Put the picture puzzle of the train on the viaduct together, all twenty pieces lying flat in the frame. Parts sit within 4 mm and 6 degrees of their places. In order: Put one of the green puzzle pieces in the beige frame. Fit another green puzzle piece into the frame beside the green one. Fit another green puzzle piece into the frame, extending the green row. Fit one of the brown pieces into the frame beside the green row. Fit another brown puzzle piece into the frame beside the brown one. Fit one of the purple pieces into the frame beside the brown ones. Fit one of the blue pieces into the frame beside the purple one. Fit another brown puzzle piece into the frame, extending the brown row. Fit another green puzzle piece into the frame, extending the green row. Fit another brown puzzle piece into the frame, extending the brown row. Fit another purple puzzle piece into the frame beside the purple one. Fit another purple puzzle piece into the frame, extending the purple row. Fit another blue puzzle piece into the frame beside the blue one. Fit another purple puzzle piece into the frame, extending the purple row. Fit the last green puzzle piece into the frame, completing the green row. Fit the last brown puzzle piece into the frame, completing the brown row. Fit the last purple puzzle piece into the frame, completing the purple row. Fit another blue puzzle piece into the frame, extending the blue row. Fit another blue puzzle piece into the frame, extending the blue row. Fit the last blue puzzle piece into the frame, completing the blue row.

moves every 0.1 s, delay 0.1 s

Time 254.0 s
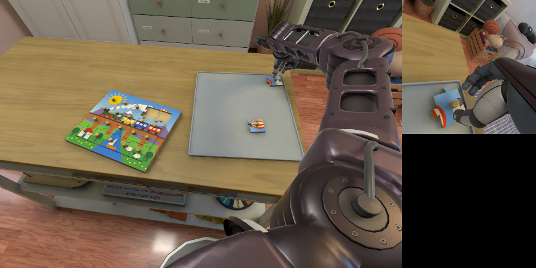C555 R575619402500600500576500565030t512518605i520561605m505560605r492534556l482533550e570555322 E466555

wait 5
R499499499
hold
hold
R499504498t500505500i500496500m500496500
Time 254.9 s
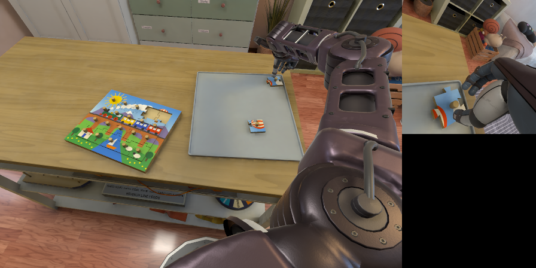C555 R574619402500600499576500565030t512518605i520561605m505560605r492534556l482533550e569555322 E466555

R500510498
R500514499t500505500i500496500m500496500
R500515499t500505500i500496500m500496500
R499512499t500504500i500496500m500496500
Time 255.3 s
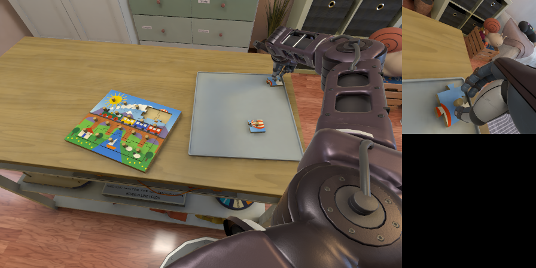C555 R575623402500600499576500565021t512522605i520556605m505556605r492534556l482533550e568556323 E466555

R499507498t500504500i500496500m500496500
R499503499t500504500i500495500m500496500
Rt500505500i500495500m500496500
Rt500505500i500495500m500496500
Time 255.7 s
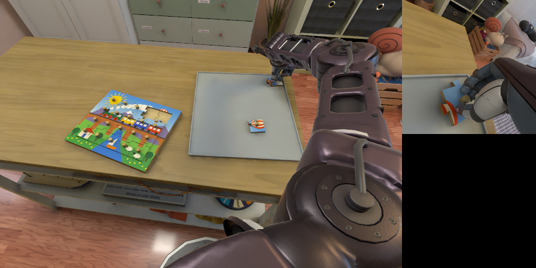C555 R574626402500600499576500565012t512527605i520551605m505551605r492534556l482533550e567558323 E466555

Rt500503499i499499500m500499500
Rt501506498i499498499m500497499r500500498l500500498
R500499499
R500496498i500497499m500497499r500500497
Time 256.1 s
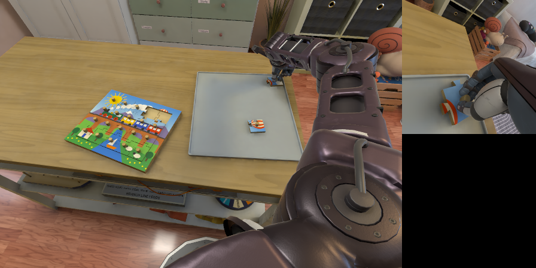C555 R574626402500600499576500565006t513531604i520549605m505549605r492534555l482533549e567558323 E466555

R500491498t500505499l501500498
R499485499r500500498
R499480499r500500498l501500498
R499480499r500500498
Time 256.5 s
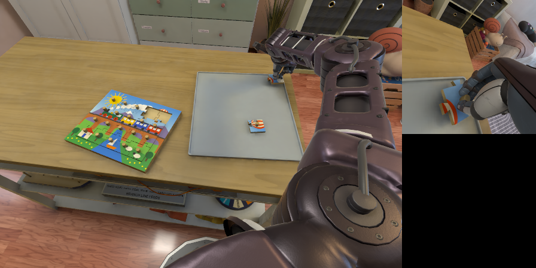C555 R574622402500600499576500565005t513531604i520548605m505549605r492534552l482533547e568557323 E466555

R500483499
R500490499
Rm500497499r500501499l500501499
hold
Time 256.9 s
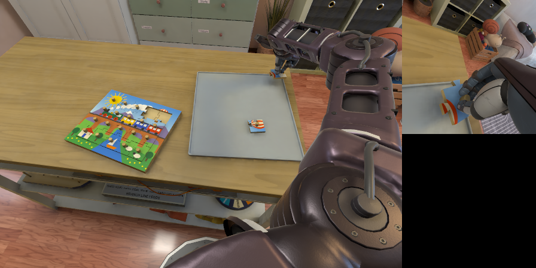C555 R575617402500600499576500565005t513531604i520548605m505549605r492534551l483533546e570554322 E466555

hold
R498497498500499500500
R497495498500497500500
R493492496500493500500
R487491494500490500500
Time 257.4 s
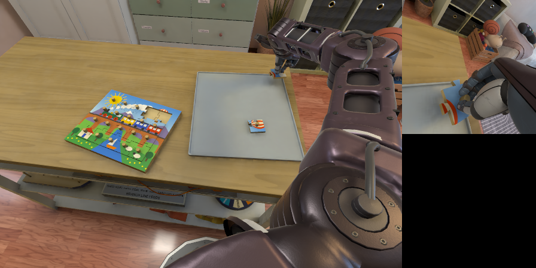C555 R574616402500600499575500566005t513531604i520548605m505549605r492535550l482534545e570554322 E466555

R480491492500486500500
R475493490500484500500
R470495489500481500500
R468496488500480500500
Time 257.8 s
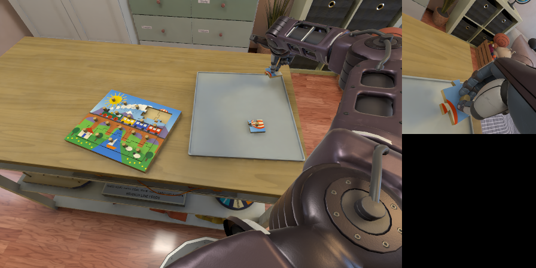C555 R567613400500600499562500578005t513531604i520548605m505549605r492535550l482534545e575552319 E466555

R467498487500479500500
R467499487500479500500
R467499487500479500500
R467499487499479500500e503497498
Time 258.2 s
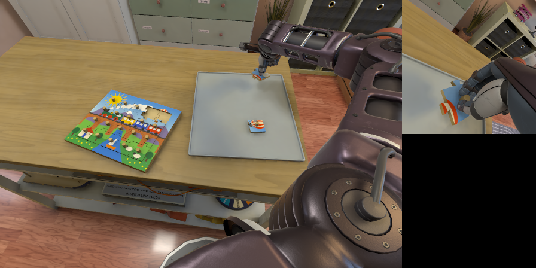C555 R552613394501600500534500594005t513531604i520548605m505549605r492535550l482534545e579552316 E466555

R467499487499479500500e502496500
R467499488500479500500
R467500488500479501500
R467500487500479501500
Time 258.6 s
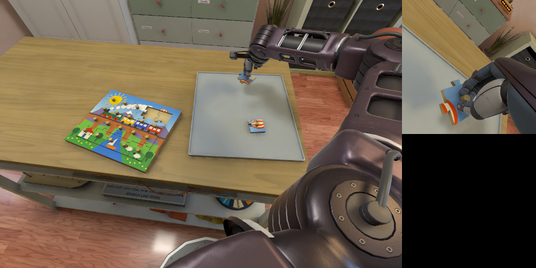C555 R541612391502600500508500600005t513531604i520548605m505549605r492535550l482534545e579551315 E466555

R467500487500479500500
R466499487500479500500
R467499488500479500500
R467499488500478500500
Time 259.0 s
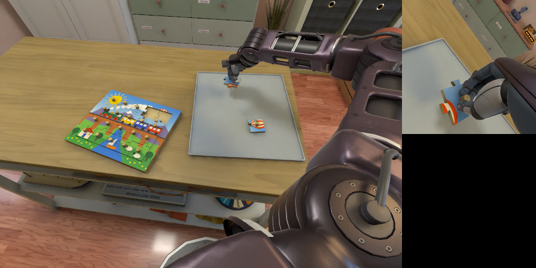C555 R528612386502600500479500598005t513531604i520548605m505549605r492535550l482534545e578551316 E466555

R467499487500479500500
R467499487500479500500
R467500487500479500500
R467500487500479500500
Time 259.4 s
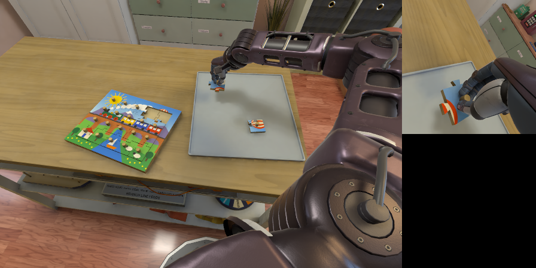C555 R514612381502600501451500587005t513531604i520548605m505549605r492535550l482534545e575551319 E466555

R467499488500479500500e486497510
R467499488500479500500e483496511
R467499487500479500500
R467500487500479500500
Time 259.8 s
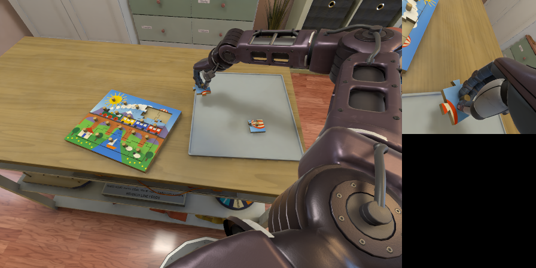C555 R499612376502600501425501566005t513531604i520548605m505549605r492535550l482534545e568550324 E466555

R467499487500479500500
R467499487500479500500
R467499487500479500500
R467500487500479500500
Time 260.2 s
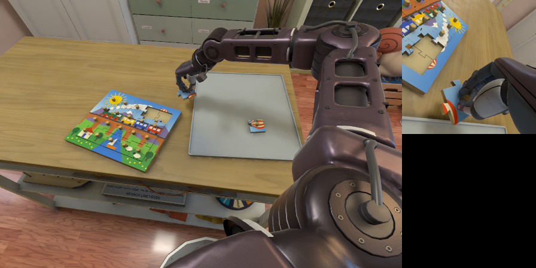C555 R488612372502600501411501545005t513531604i520548605m505549605r492535550l482534545e562551327 E466555

R467500487500479500500
R467500487500479500500
R468501487500479500500
R468501487501479500500e471505506
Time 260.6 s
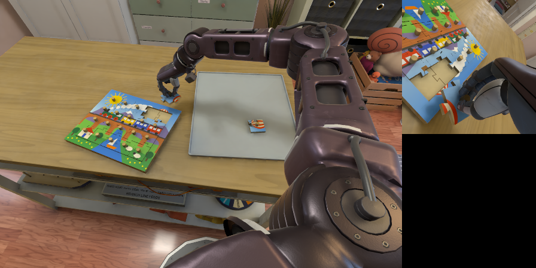C555 R473613367501600501401501513005t513531604i520548605m505549605r492535550l482534545e549554331 E466555

R469503488501480500500e468505506
R472505489501482500500
R478508491500484500500
R484508493500487500500
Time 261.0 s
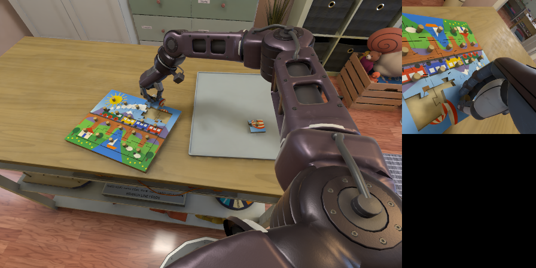C555 R462614363501600503401501489005t513531604i520548605m505549605r492535550l482534545e539556333 E466555

R491507495500492500500
R496505497500495500500
R498502499
hold
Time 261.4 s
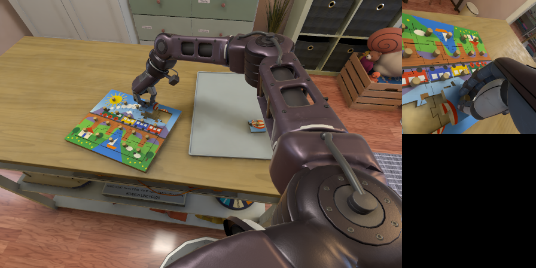C555 R458617362500600502403501476005t513531604i520548605m505549605r492535550l482534545e533559333 E466555

R500500498
Rt499504499i500499500m500496498
hold
R500501499
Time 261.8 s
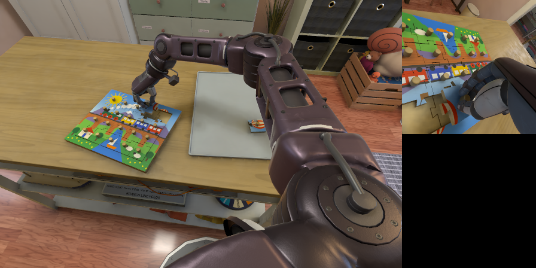C555 R457617362500600502403501475005t512531604i520548605m505549605r492535550l482534545e533560333 E466555

R500506499501500501500
R500509499
R500511499m499497499
R499509499l500500501
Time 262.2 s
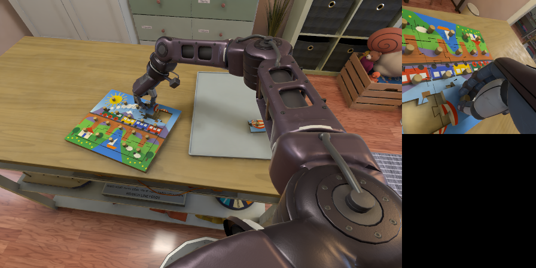C555 R458620362499600503403500475005t512531605i520548605m506548605r492535550l482534545e533562333 E466555

R499507498r500500501
R500505499
R500504499
R500504499500501500500
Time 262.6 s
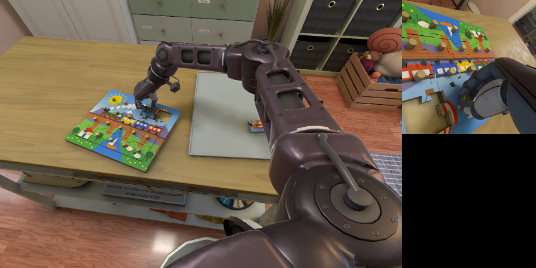C555 R457623362499600503403500475005t512531605i520548605m505548605r492535551l482534546e532563332 E466555

R500506499500502500500
R500506499500502500500t500505498
Rt501507498r500500499
Rl500500499
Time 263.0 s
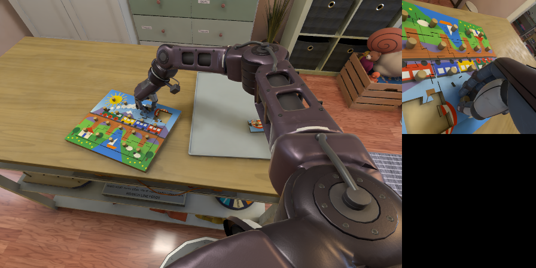C555 R457624362499600503403499477005t512529605i520547605m505547604r492535551l482534546e532564333 E466555

hold
Rt500507498m501499500
hold
R500500499
R499495499500500500500
R499490499
R499487498
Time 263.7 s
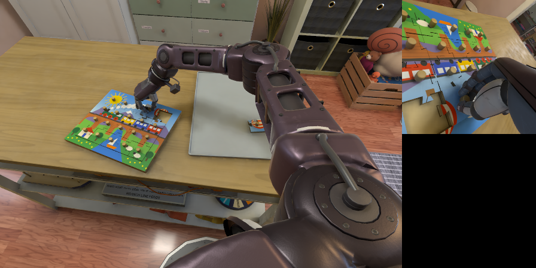C555 R457623362499600503403499477005t512530605i520548605m506548605r492535550l482534545e533563332 E466555

R500486498t500504499
R500487498i499498500m499497499e503490501
R500492499l501500501
Rr500500501
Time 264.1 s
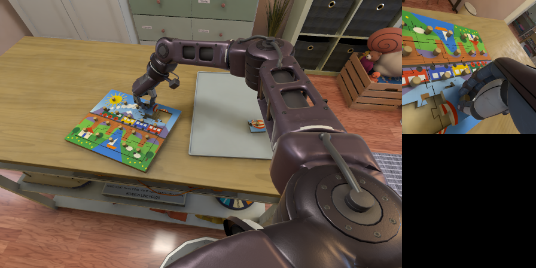C555 R457618361498600503403499477005t512531604i520548606m505548605r492535550l482534545e534559333 E466555

hold
hold
R500499500496498499500
R500500501491497499500
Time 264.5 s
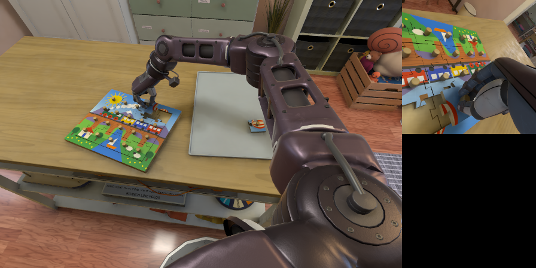C555 R457617361499600502403499477005t512530605i520548606m505548605r492535551l482534546e534559333 E466555

R500504501
R500508500497499499500
R500509499t500505498m500498499
R500509498500500500500i500498499
